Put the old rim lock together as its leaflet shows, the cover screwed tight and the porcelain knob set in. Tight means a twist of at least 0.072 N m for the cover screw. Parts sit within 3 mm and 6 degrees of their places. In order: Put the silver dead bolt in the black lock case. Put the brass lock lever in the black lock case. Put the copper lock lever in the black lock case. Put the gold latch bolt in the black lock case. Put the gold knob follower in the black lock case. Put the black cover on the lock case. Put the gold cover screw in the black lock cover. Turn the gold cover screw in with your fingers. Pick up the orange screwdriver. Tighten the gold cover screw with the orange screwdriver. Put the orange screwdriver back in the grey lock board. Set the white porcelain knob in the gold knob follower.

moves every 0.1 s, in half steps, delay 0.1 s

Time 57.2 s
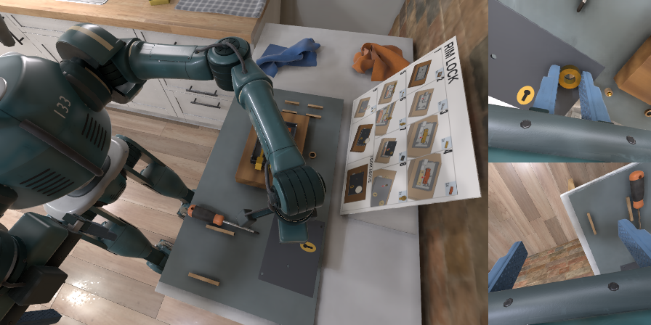C562 R434594259500600500544500590110e393569204 L514635290500600500498500600024e489584357

L490498614
L492500612500498500500
L492500612
L492502615499498502500
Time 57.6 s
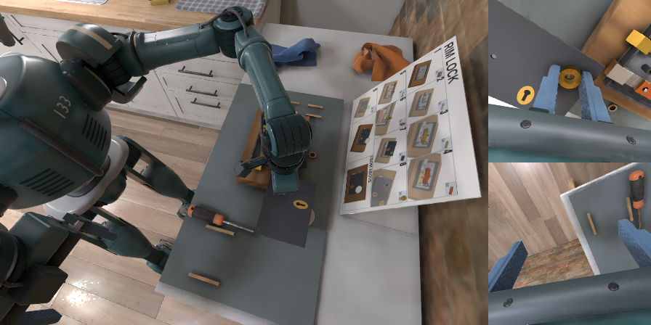C562 R434594259500600500544500590110e393569204 L513635313500600501498499600024e491583381

L492500615499498502500
L492502615
L493502614500498500500
L493502614
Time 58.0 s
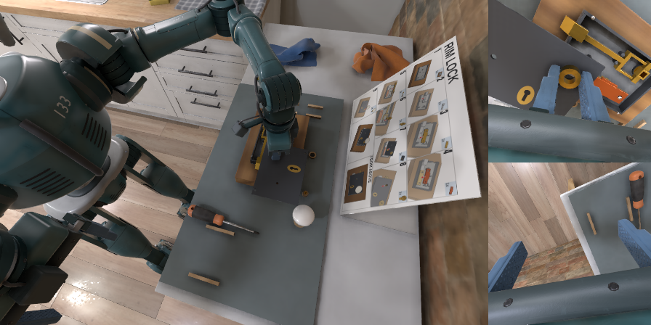C562 R434594259500600500544500590110e393569204 L511636337500600500497500600024e485584404

L493504608500498500500
L492510597
L493514574499498502500
L497516546
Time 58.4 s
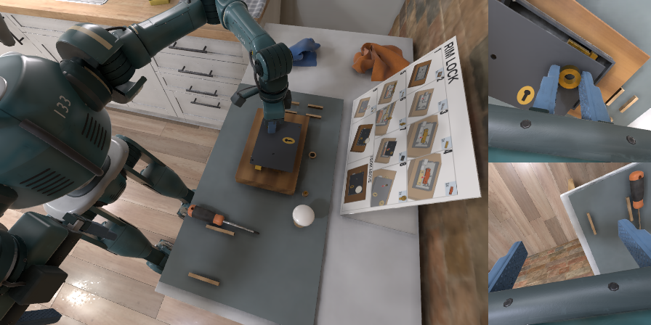C562 R434594259500600500544500590110e393569204 L509638358500600501496499600024e475587422

L500514521
L499506507
hold
L498496499498500499500
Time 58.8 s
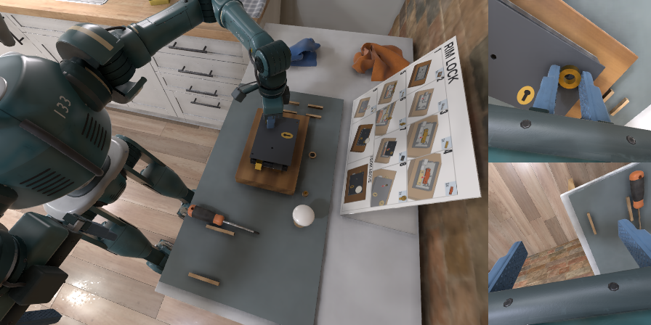C562 R434594259500600500544500590110e393569204 L509640363499600500495499600024e472588427

hold
hold
L500500500
L500504500496500499500
L498508499496502499500
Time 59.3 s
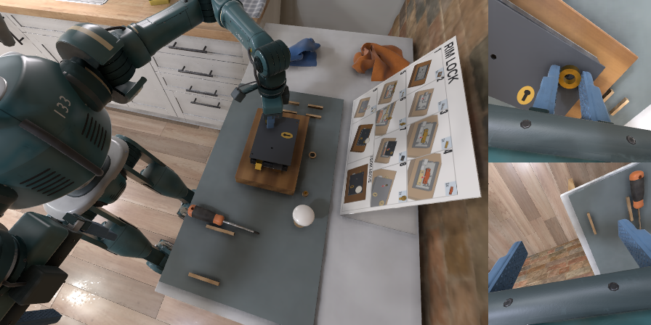C562 R434594259500600500544500590110e393569204 L509640363500600500495500600024e471588427

L498508499497502497500
L498508499497502497500
L500508500
L500510500
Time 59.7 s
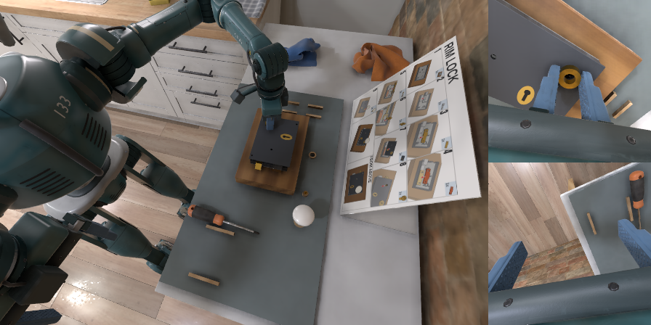C562 R434594259500600500544500590110e393569204 L509642362501600499496501600024e471589428

L500510500
L500506500
hold
hold
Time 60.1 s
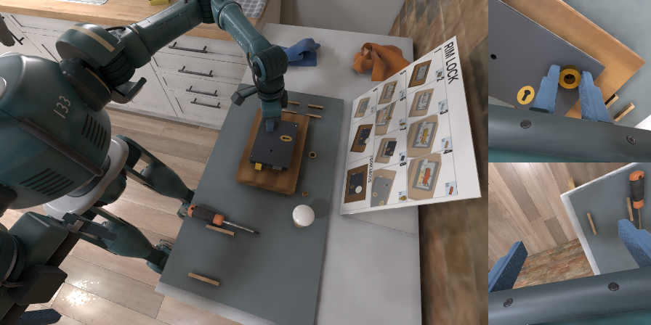C562 R434594259500600500544500590110e393568204 L509644362501600498496502600024e471589428

L500498500
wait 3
L500500500500500500515
L500500500500500500509
hold
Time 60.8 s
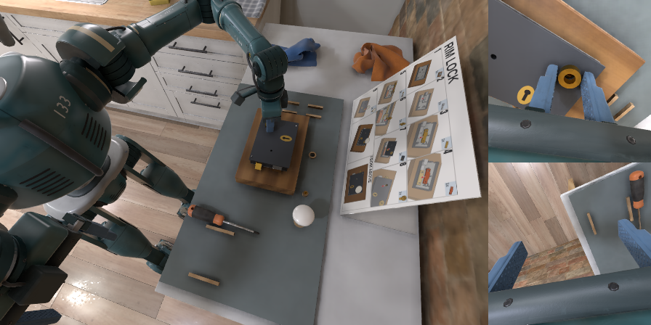C562 R434594259500600500544500590110e393569204 L509644362501600499496502600034e471589428

hold
hold
hold
L501482496500494500500
L505464488500484500500
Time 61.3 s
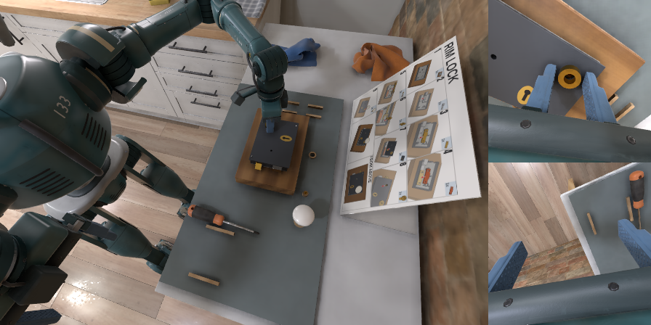C562 R434594259500600500544500590110e393569204 L509644362501600498496502600033e471589428

L516460466500454500500
L525470445500426500500
L530484433500408500500
L532496430500404500500e543490436
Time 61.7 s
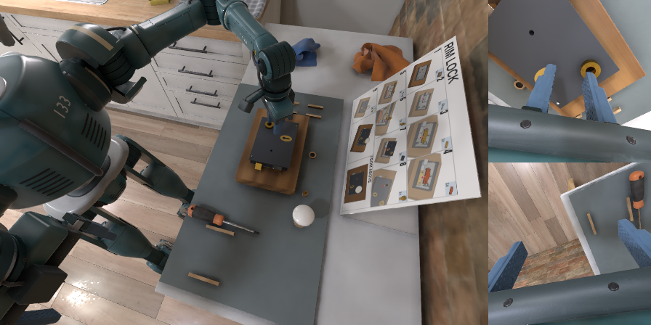C562 R434594259500600500544500590110e393569204 L513637354501600499459502591033e475588422

L534504431500402500500e542488428
L534506428500400500500
L534508428500400500500
L532506430498400499500
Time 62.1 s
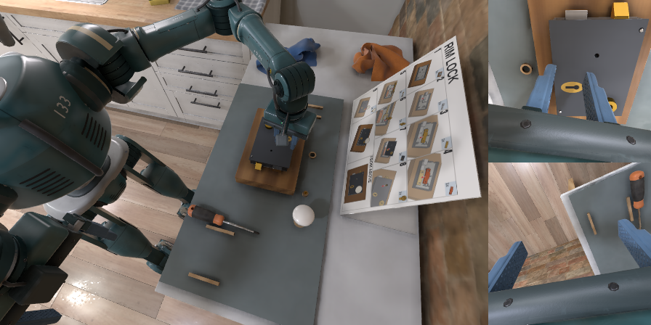C562 R434594259500600500544500590110e393569204 L520637340500600500409500542033e484586408

L532506430500400497500
L532508430500402497500
L534512428498402499500
L531518431498404499500
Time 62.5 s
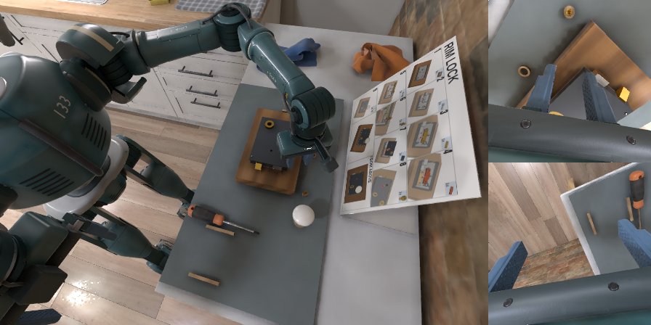C562 R434594259500600500544500590110e393568204 L527639325500600501404500473033e489586392

L526542440498416499500
L523564453498432499500
L513566474498460499500e503524466
L505552491
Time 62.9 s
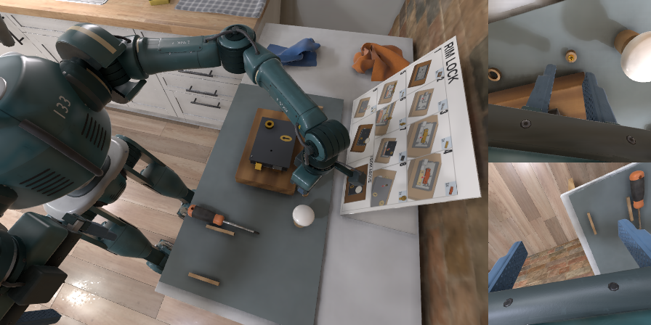C562 R434594259500600500544500590110e393568204 L532648313499600500433499426033e491590377

L500528500
hold
hold
L502510501503500500486
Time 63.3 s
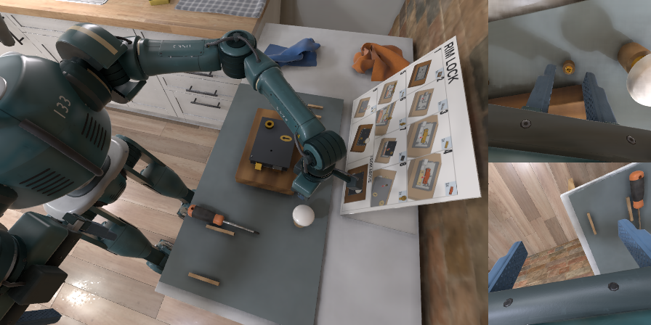C562 R434594259500600500544500590110e393568204 L532653313500600499435500424033e491592376

L502518501
L500520500
L500516500
L500510500
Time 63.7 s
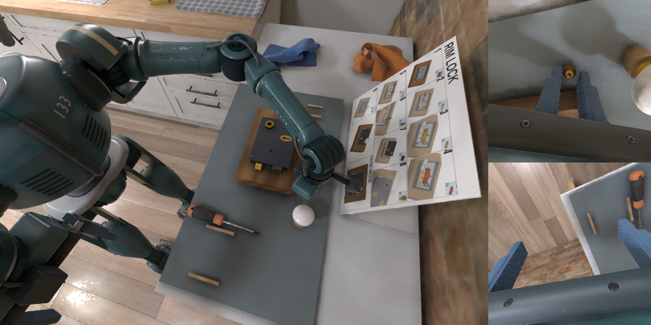C562 R434594259500600500544500590110e393569204 L532657313500600501435501424019e491594375

hold
hold
L500500500500500500480
hold
hold
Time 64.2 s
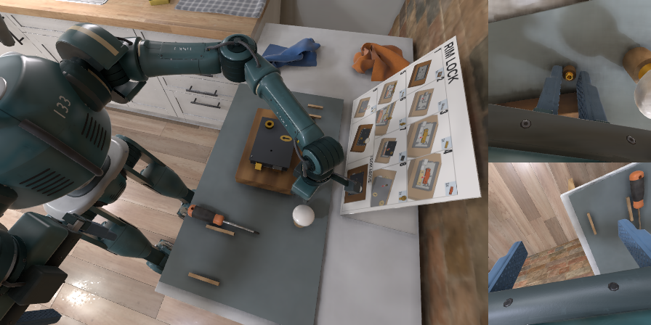C562 R434594259500600500544500590110e393569204 L532658313500600501435501424015e491594375

hold
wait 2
L500498500
L500490500
L500480500
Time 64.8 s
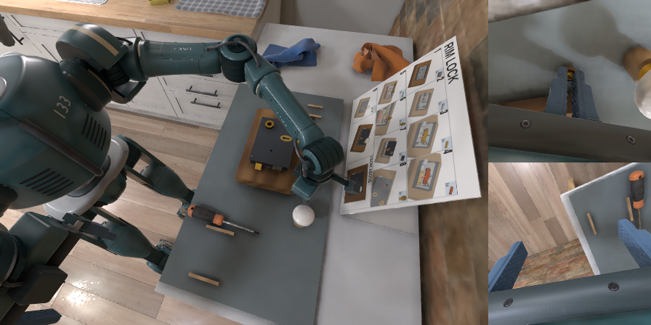C562 R434594259500600500544500590110e393569204 L532657313500600501435501424008e491594375

L500464500
L499450502500496500500
L494432510500476500500
L486424519500452500500
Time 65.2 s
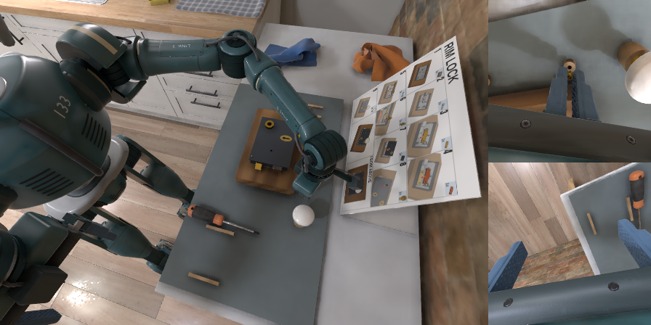C562 R434594259500600500544500590110e393569204 L532651313500600501435501424008e491591375

L475440529497428500500
L468466536500414500500
L467482540500406500500
L468488539500404500500
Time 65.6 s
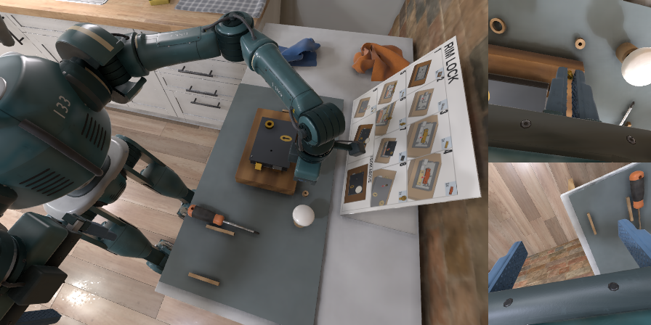C562 R434594259500600500544500590110e393569204 L527639319500600500476500403008e491586384

L467490540500402500500e488488553
L466492539500404500500e489490546
L466492539500404500500e486494549
L468492539500404500500e485494548
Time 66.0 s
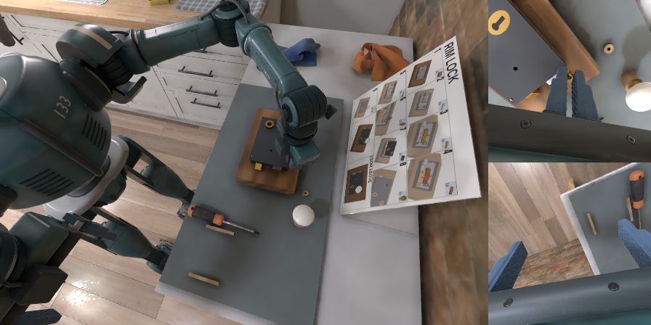C562 R434594259500600500544500590110e393569204 L521636327500600500544500410008e488584395

L468494539500404500500e483494546
L468498539500404500500e483496544
L468504536500408500500
L471512533500416500500
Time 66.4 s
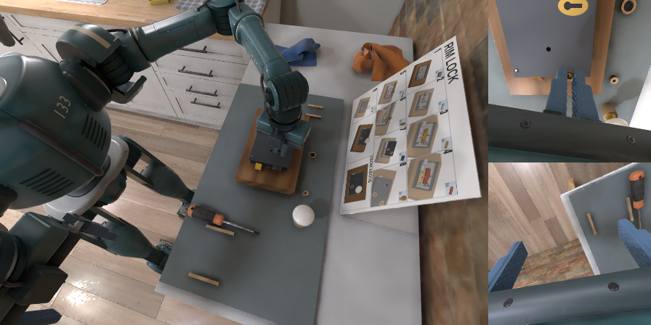C562 R434594259500600500544500590110e393569204 L514635335501600500591499458008e485583404

L479522524500440500500
L490528515499466502500
L495520506
L499508502500496500500
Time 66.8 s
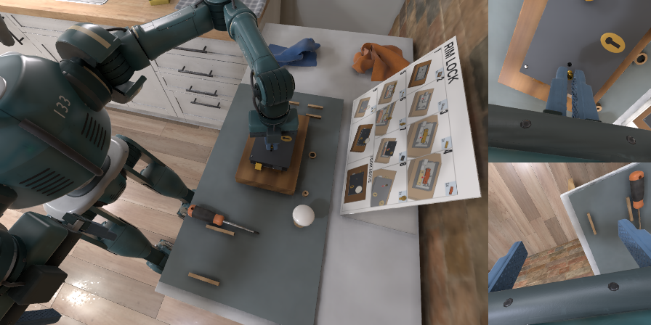C562 R434594259500600500544500590110e393568204 L509639340500600500600500501008e483584410

hold
L500500500
hold
L502504501
L502508501
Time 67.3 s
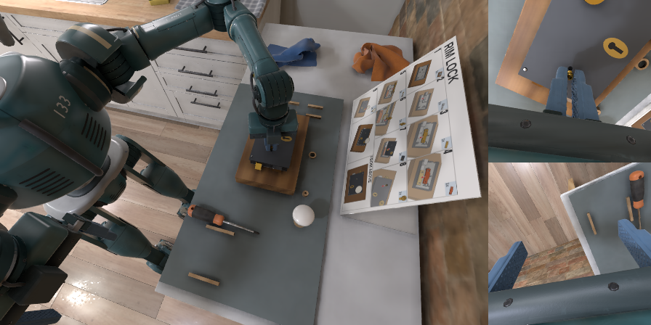C562 R434594259500600500544500590110e393568204 L509640341500600500600500503008e482585411

L502510501
L499510502
L500510500
L500510500
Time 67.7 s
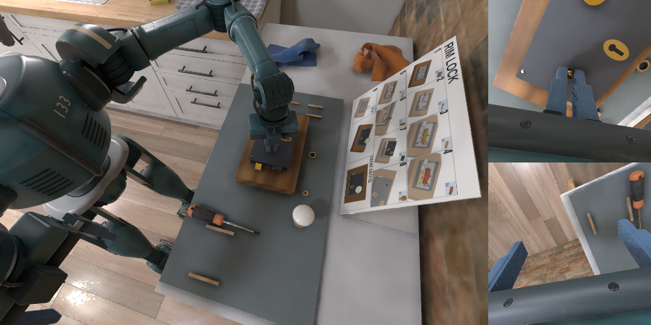C562 R434594259500600500544500590110e393568204 L509642341500600500600500503008e482585411

L500508500
L500508500
hold
L500500500
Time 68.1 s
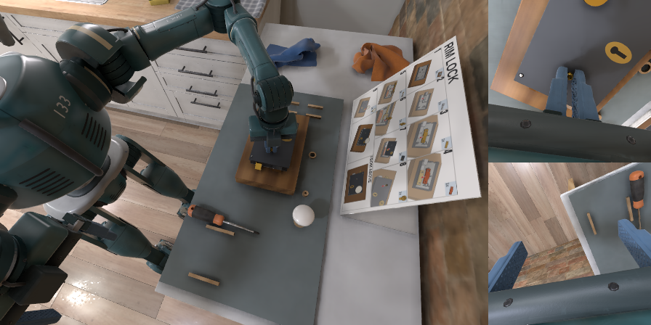C562 R434594259500600500544500590110e393568204 L509644341500600500600500503008e482586411

hold
hold
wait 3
L500500500500536500500
L500500500500576500500
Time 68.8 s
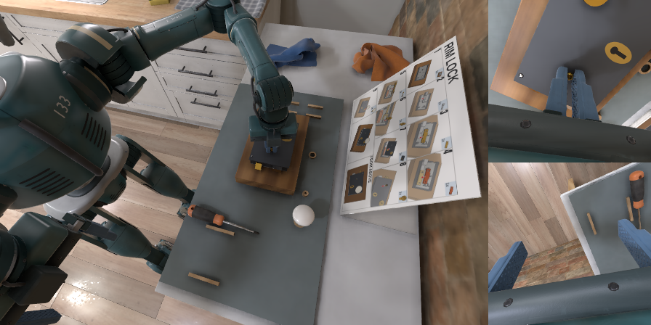C562 R434594259500600500544500590110e393568204 L509644341500600500600500501008e482586411

L500500500502602501500
L498500499502612501500
L498500499502618501500
L500500500499618502500e499494502
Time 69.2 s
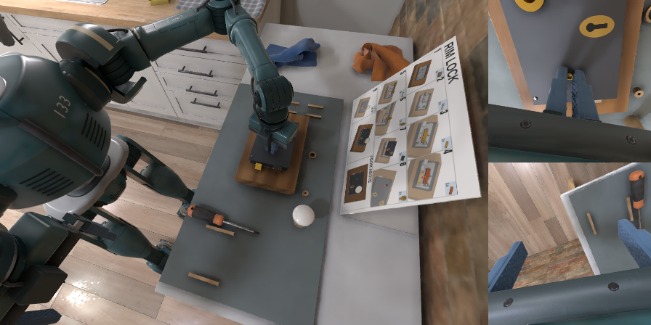C562 R434594259500600500544500590110e393568204 L509644341500600500575500434008e483587411

L500500500499618502500
L500500500500620500500
L498500499500620500500
L498500499502620501500
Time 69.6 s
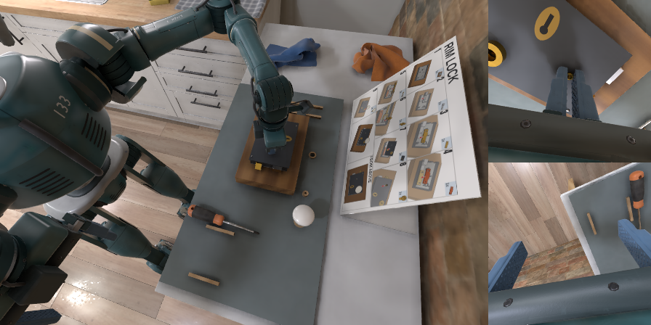C562 R434594259500600500544500590110e393568204 L509644341501600500499500400008e482587411

L498500499502618501500
L498500499500620503500
L498500499499620502500e499496502
L498500499499620502500
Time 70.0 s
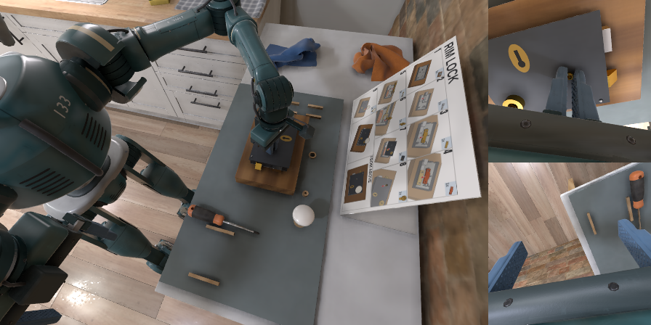C562 R434594259500600500544500590110e393568204 L509644341500600500424500435008e483588411

L498500499499620502500
L498500499502618501500
L498500499502618501500
L498500499500620503500
